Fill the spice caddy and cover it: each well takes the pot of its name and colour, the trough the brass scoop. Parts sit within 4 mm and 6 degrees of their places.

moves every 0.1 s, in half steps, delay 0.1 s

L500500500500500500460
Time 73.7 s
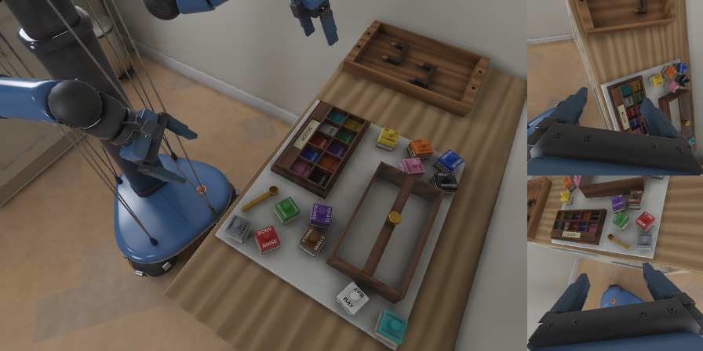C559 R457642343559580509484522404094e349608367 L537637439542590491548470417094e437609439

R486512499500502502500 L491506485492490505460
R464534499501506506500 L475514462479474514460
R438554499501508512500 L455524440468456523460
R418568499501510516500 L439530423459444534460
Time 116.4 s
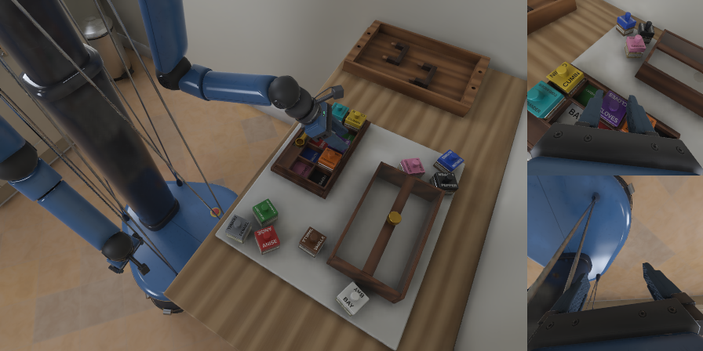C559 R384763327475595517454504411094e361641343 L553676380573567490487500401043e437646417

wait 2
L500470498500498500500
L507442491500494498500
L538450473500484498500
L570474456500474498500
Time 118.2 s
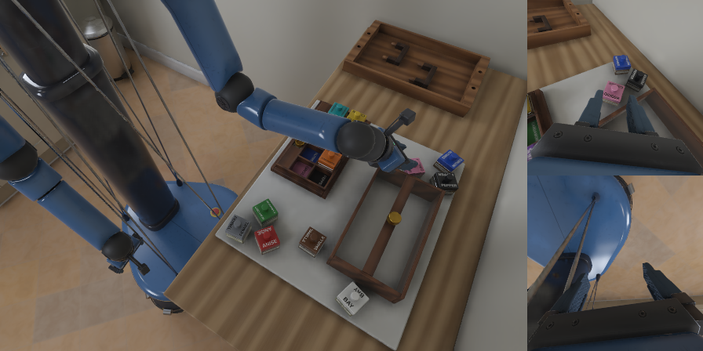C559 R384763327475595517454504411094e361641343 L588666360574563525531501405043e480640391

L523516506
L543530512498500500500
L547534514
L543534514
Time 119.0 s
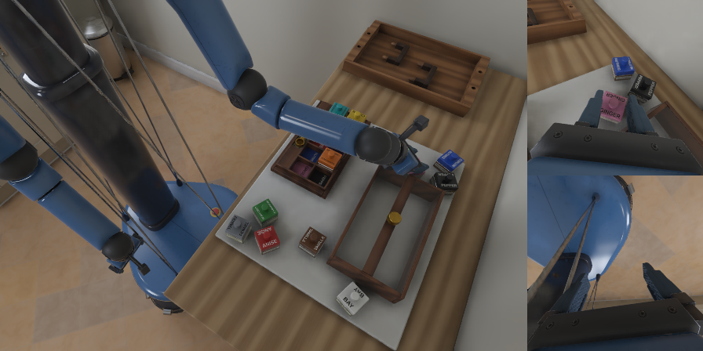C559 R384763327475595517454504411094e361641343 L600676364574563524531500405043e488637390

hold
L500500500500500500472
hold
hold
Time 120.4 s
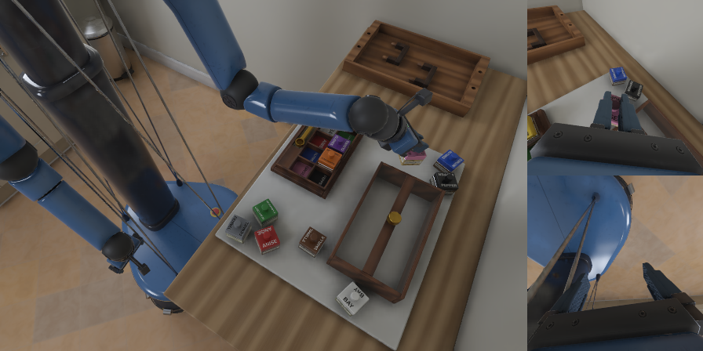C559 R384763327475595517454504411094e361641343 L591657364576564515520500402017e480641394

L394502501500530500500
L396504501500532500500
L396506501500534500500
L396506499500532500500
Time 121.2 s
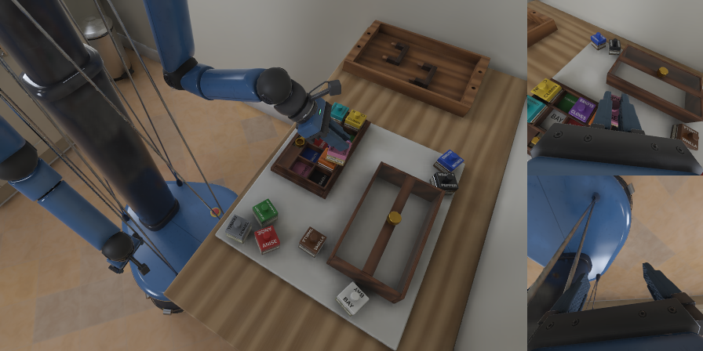C559 R384763327475595517454504411094e361641343 L545658364575563480474500403017e439647420

L420506501500514500500
L442506501500510500500
L470504501
hold
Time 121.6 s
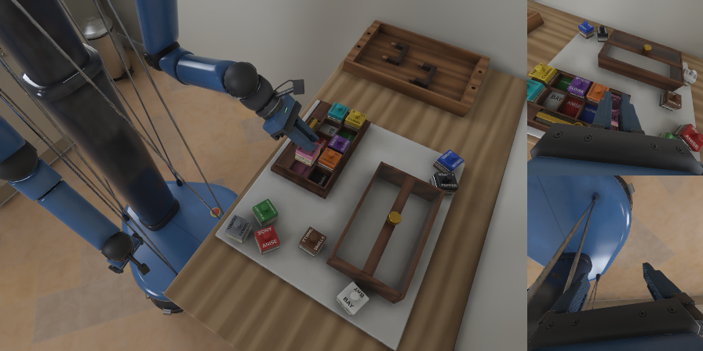C559 R384763327476595517454504411094e361641343 L527658364572563471463500407017e428642433

hold
hold
hold
L498522500
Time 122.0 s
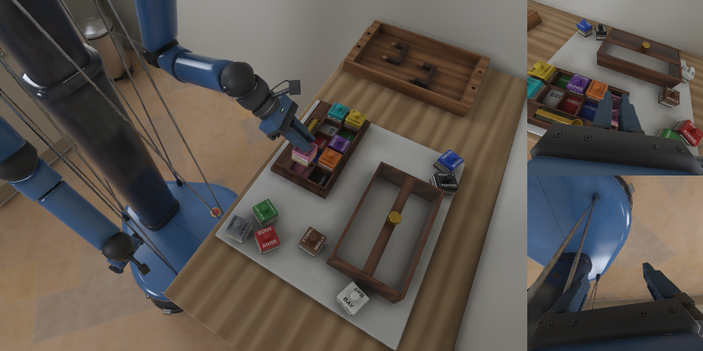C559 R384763327475595517454504411094e361641343 L526659364572563471462500407017e427642434

L498544500
L498548500
L498546500
L500540500
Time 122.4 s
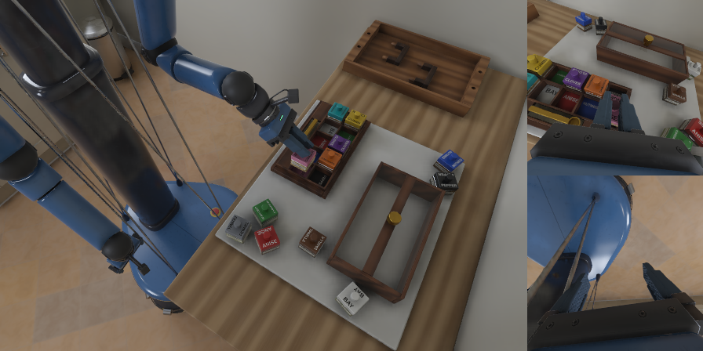C559 R384763327475595517454504411094e361641343 L526666364572563471462500407017e426641435

L500532500
L500524500
L498520500500500502526
L500510500
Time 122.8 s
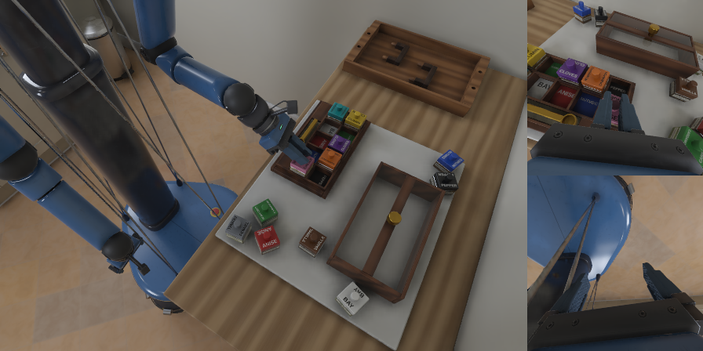C559 R384763327475595517454504411094e361641343 L526674364572563471462500407017e425641435

L500504502500500500500
hold
hold
hold
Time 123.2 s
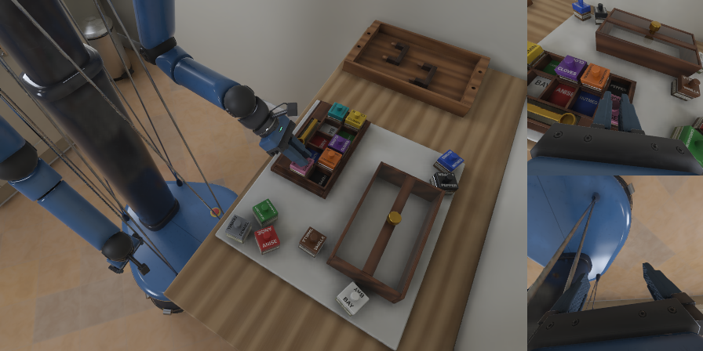C559 R384763327475595517454504411094e361641343 L526675364572563470462499407017e425640435

hold
hold
hold
hold
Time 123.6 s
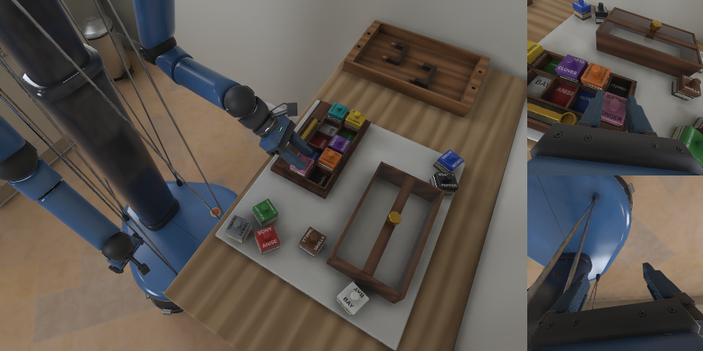C559 R384763327475595517454504411094e361641343 L526676364572563471462500407043e425640435

hold
L494474499
L484450495
L462452479502502504500
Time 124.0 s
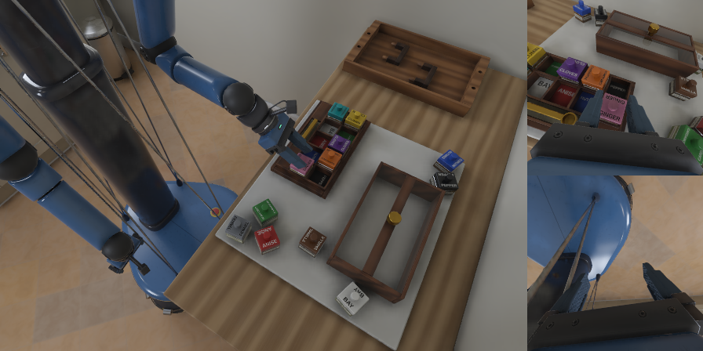C559 R384763327475595517454504411094e361641343 L525672364572563471462500407043e425640436

L440466461505504508500
L429482448505504508500
L427496442505504510500
L427502440505506512500
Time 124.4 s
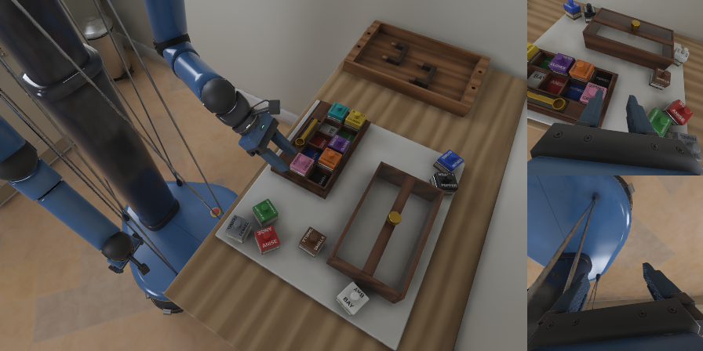C559 R384763327475595517454504411094e361641343 L511666355568568471460501408043e433641441

L424504438505506512500
L427504440505504510500
L431506446505504510500
L442504455503504508500
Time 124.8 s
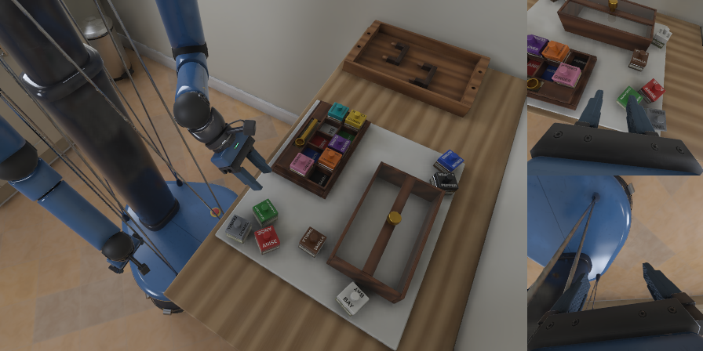C559 R384763327475595517454504411094e361641343 L495666342561573471457501410043e446644436

L459502467501504506500
L478502482
hold
L500500500
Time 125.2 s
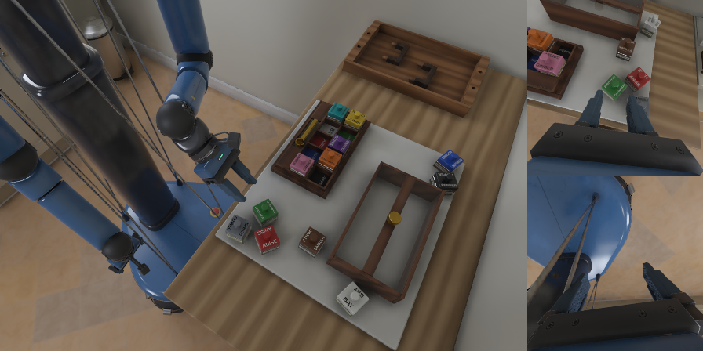C559 R384763327475595517454504411094e361641343 L488667336558576471455500411043e450646429

hold
L504502498
L521514490
L538528481
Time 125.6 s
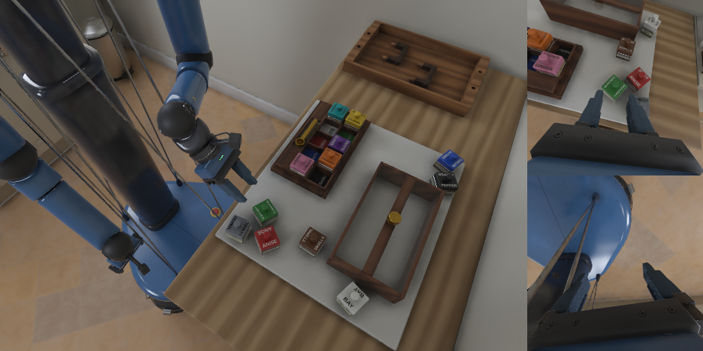C559 R384763327475595517454504411094e361641343 L489667335558576471455500411043e450646429

L544534478500498500500
L540534480
L531528483
L521522488500500500460
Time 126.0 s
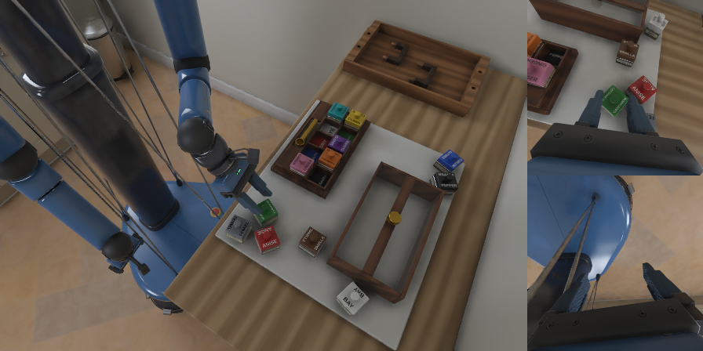C559 R384763327475595517454504411094e361641343 L498675331558576471456500410043e448647425

L514516495500500500460
L508510497500500500460
hold
L500500498
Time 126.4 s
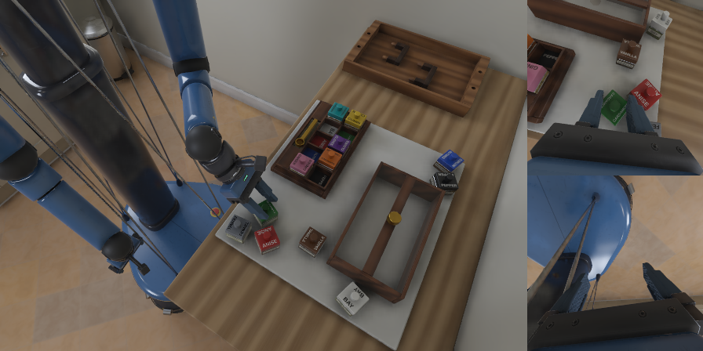C559 R384763327475595517454504411094e361641343 L501678330558576472456500410034e448647423

L500500498500500500473
L500500500
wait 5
L500476500
L502448502
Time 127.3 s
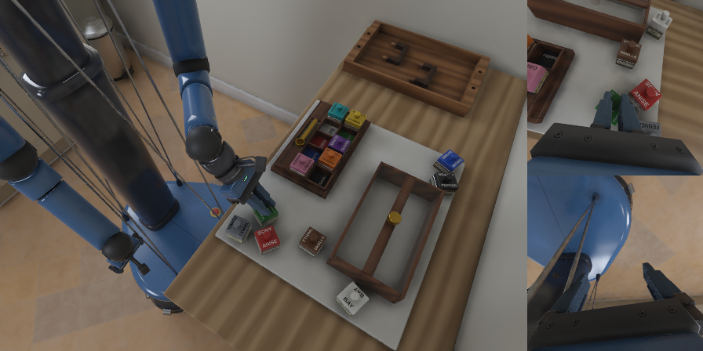C559 R384763327475595517454504411094e361641343 L501678330558576472456500410016e448647423

L509426507
L518418519500496500500
L540434541500490500500
L559460559500488500500
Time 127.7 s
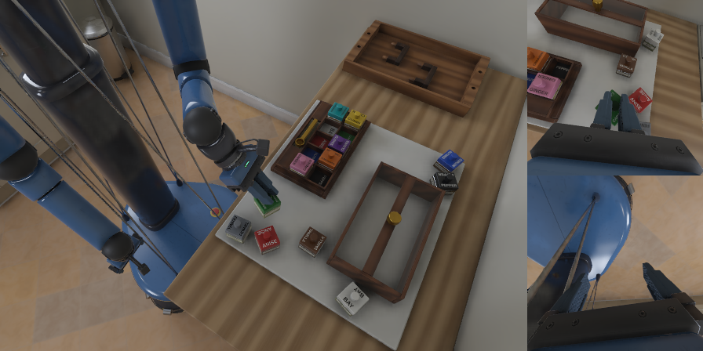C559 R384763327475595517454504411094e361641343 L503663332558576472457500410016e449647420

L568482570500486500500
L573494574500484498500
L573498574502482498500
L571500574502482500500
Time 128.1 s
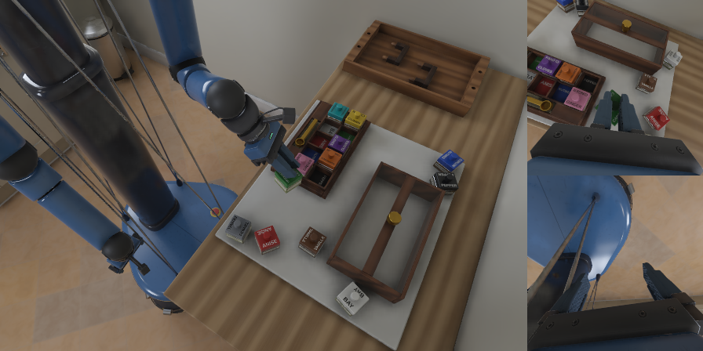C559 R384763327475595517454504411094e361641343 L517658346561576478466500406016e445647422

L573502574500480500500
L573502574500480498500
L573500574502482498500
L573502574502482500500
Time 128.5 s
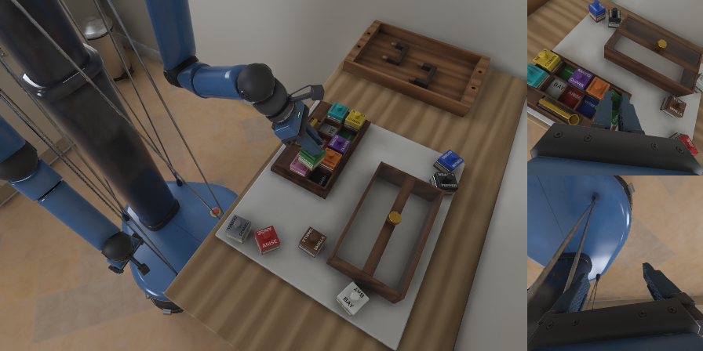C559 R384763327476595517454504411094e361641343 L533658363563576487480500402016e442647420

L573502574500482500500
L571502572500484498500
L570502570502486498500
L566502567502488500500
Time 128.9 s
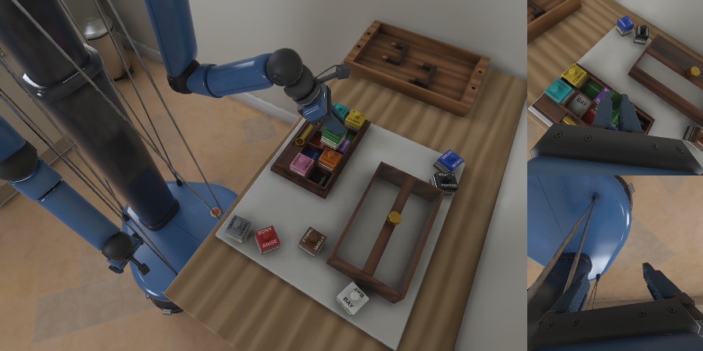C559 R384763327475595517454504411094e361641343 L549659380564576495492500400016e445647414

L553502556500492500500
L538500539
L520498518500498500500
hold
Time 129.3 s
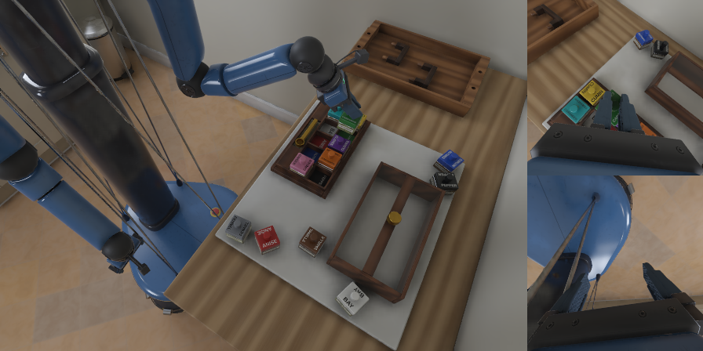C559 R384763327475595517454504411094e361641343 L560659392565576499498500400016e452648411

L500500500
hold
L500504500
L500522500500498498500
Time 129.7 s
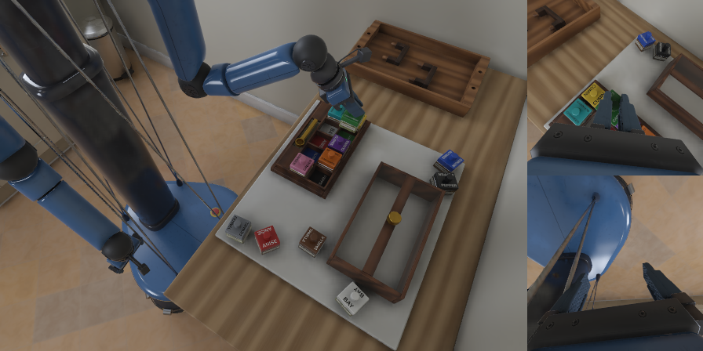C559 R384763327475595517454504411094e361641343 L561659393565576499499500400016e453648411

L500540500
L498546500
L498544500
L500540500
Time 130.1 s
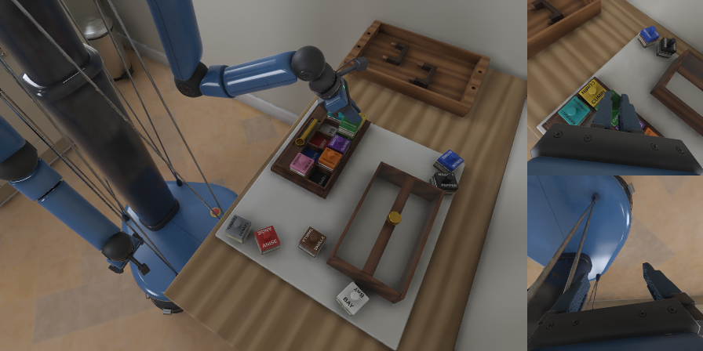C559 R384763327475595517454504411094e361641343 L561667393565576500500500400016e450648412

L500534500
L498526500
L498518500500500500526
L500510500
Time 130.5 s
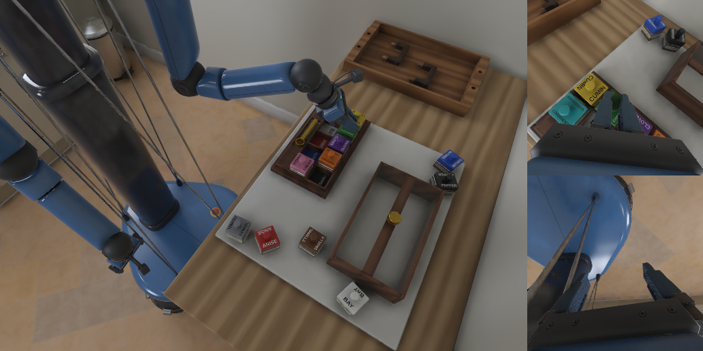C559 R384763327475595517454504411094e361641343 L561674393565576500500500400016e447648412

hold
L500502500
hold
hold
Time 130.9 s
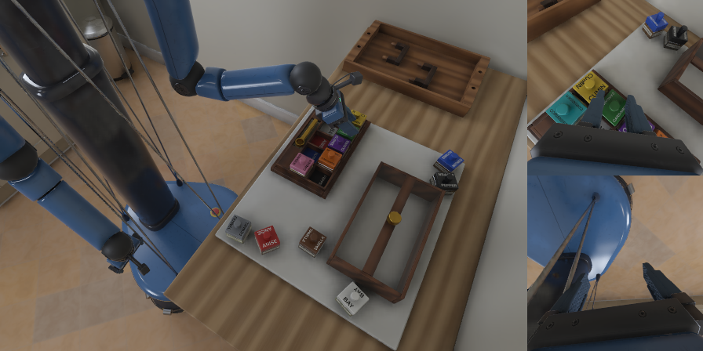C559 R384763327475595517454504411094e361641343 L561676393565576500500500400042e447648413

hold
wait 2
L498472498
L501448494
L532450481502500496500
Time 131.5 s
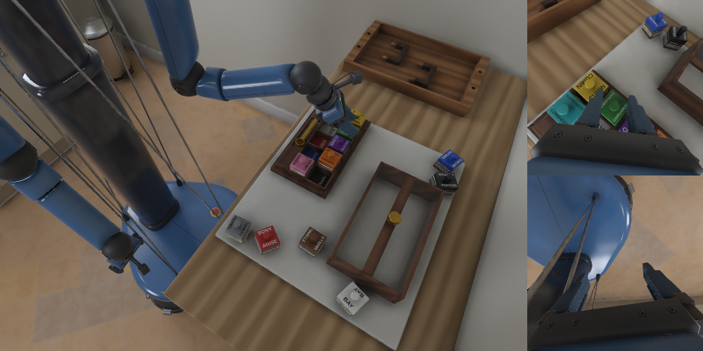C559 R384763327475595517454504411094e361641343 L561674393565576500500500400042e447648412

L567466468501502492500
L587484460499502490500
L591496460499502490500
L589500460499502490500
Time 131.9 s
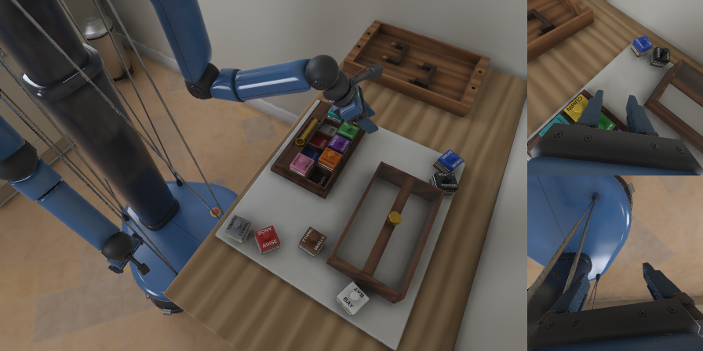C559 R384763327476595517454504411094e361641343 L573666387569572500499501400042e460647409

L589500460499502488500
L589500460499502486500
L589500460499500488500
L587500460499500490500
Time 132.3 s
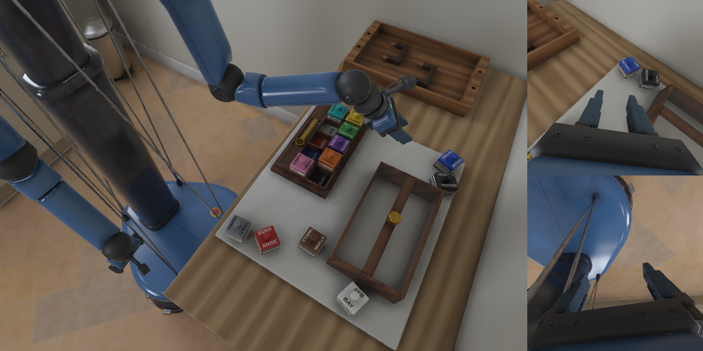C559 R384763327476595517454504411094e361641343 L594666378575566499498500400042e476644403

L581502463499502490500
L566502472499502492500
L548500480
L525500490500500498500
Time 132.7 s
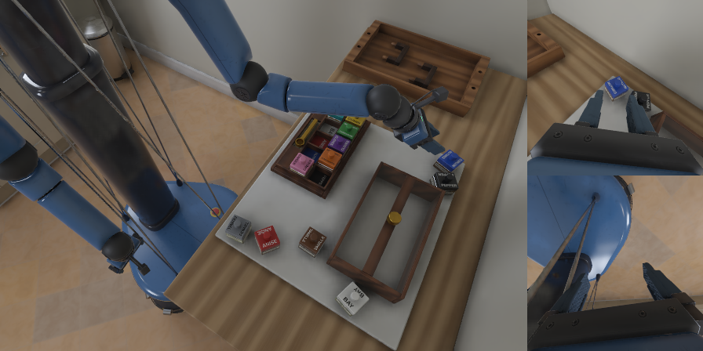C559 R384763327475595517454504411094e361641343 L611666370579561498497500400042e490638398

L506500497
hold
hold
L520514500
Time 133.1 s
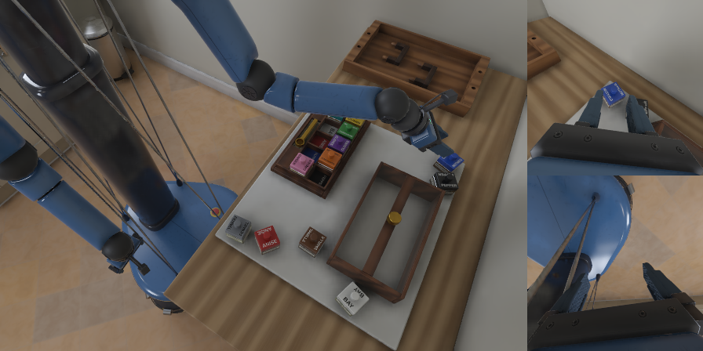C559 R384763327475595517454504411094e361641343 L615666369580560498497500400042e493636397

L542530500
L550536500
L546536498
L534528499
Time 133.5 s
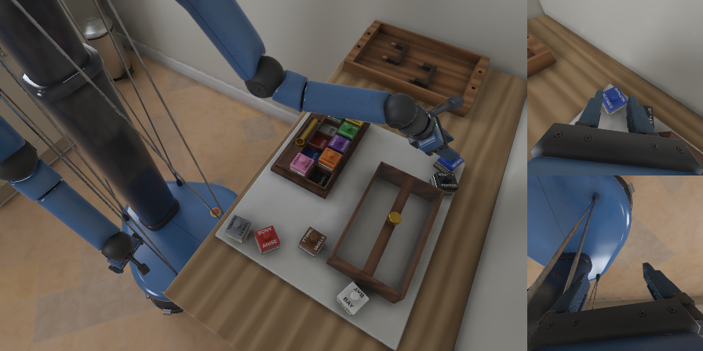C559 R384763327475595517454504411094e361641343 L622672369580560498497500400042e500632395

L522520500500502500460
L512514499498502498460
L508510499498500500460
hold
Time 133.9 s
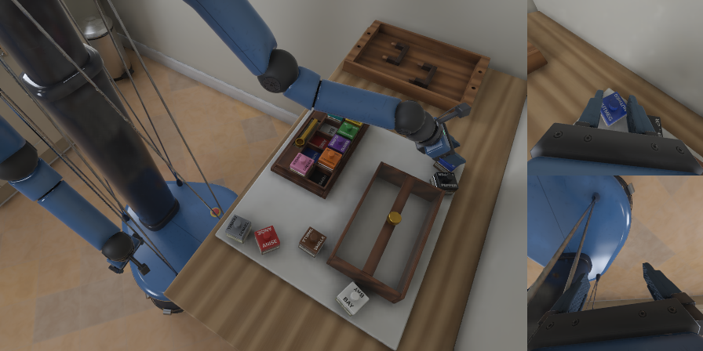C559 R384763327475595517454504411094e361641343 L628677369580560497496500400042e506627394

L502500500500500500462
L498502500
hold
hold
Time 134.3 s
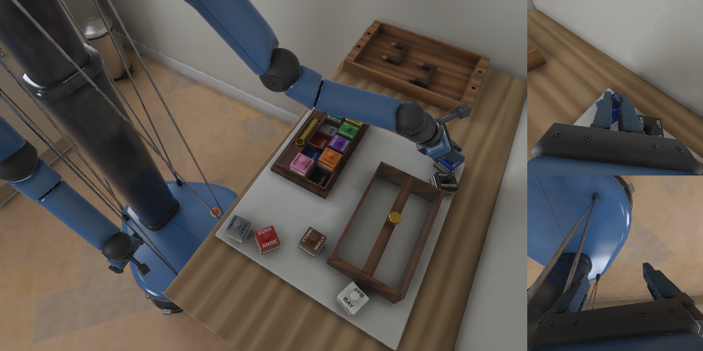C559 R384763327475595517454504411094e361641343 L629677369580560497497500400016e507626394

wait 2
L500478500
L498450500
L490424501500498500500
L474416502500496500500
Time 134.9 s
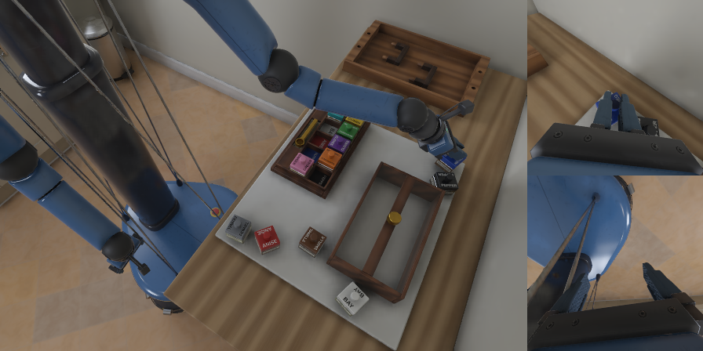C559 R384763327475595517454504411094e361641343 L628673369580560497497500400016e506627394

L446432505502494498500
L420456509500492498500
L407480510500490500500
L403492510500488500500
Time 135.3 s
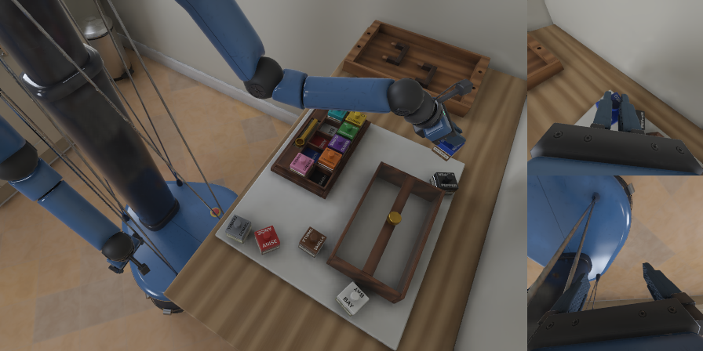C559 R384763327475595517454504411094e361641343 L617658370580560500501500400016e495635396

L401500511500488500500
L401502511500488500500
L401500511500488500500
L401500511500486500500
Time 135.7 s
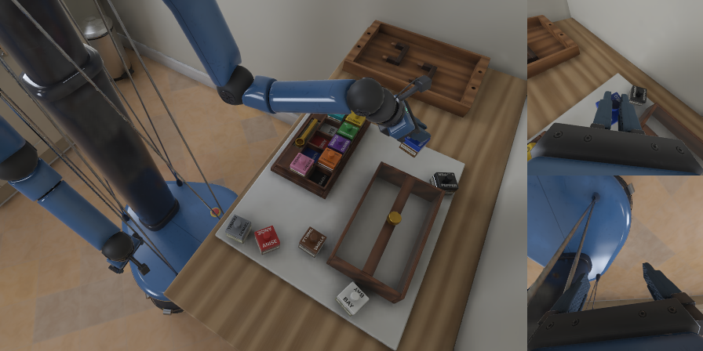C559 R384763327475595517454504411094e361641343 L595658372579560507509500400016e478643399

L401502511500486500500
L401502511502486500500
L401502511502486500500
L400502509500488500500
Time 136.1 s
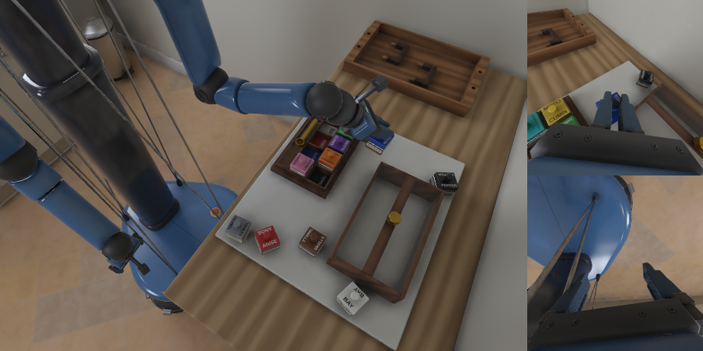C559 R384763327475595517454504411094e361641343 L573658374578560515519500402016e462647405

L400502509500488500500
L403504510500488500500
L405502510500490500500
L409502510500492500500
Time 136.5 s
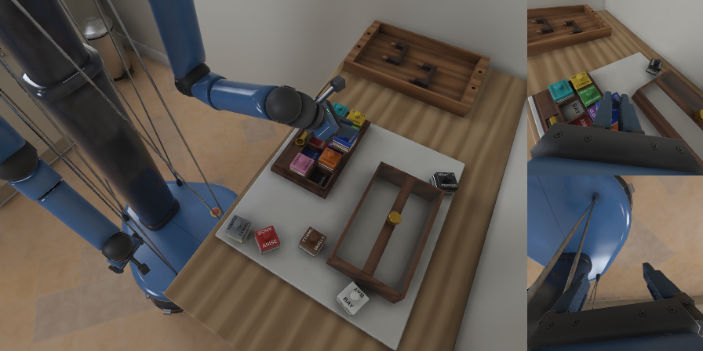C559 R384763327475595517454504411094e361641343 L551658376577560522528500404016e449648413

L426502508
L448502506
L474502502500498500500
hold
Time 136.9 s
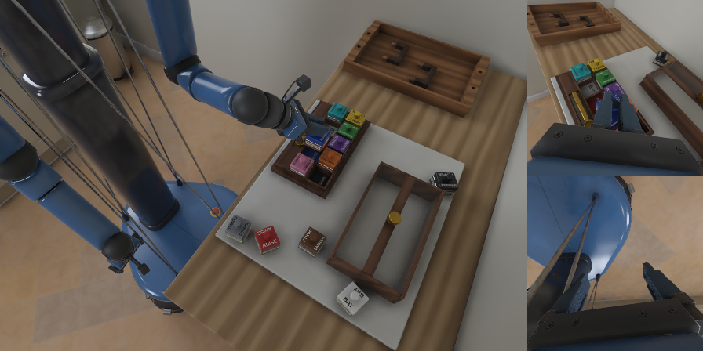C559 R384763327475595517454504411094e361641343 L534658377576560525531500405016e442647423

hold
hold
L500520500500500498500
L498542498
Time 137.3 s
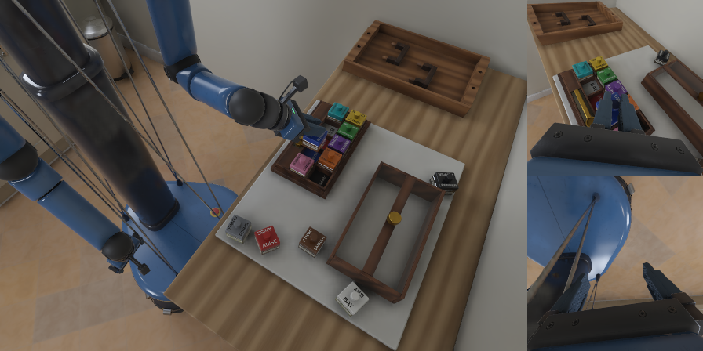C559 R384763327475595517454504411094e361641343 L534659377575561525532500405016e442646423

L498548500500502498500
L500544500
L500540500
L500532500
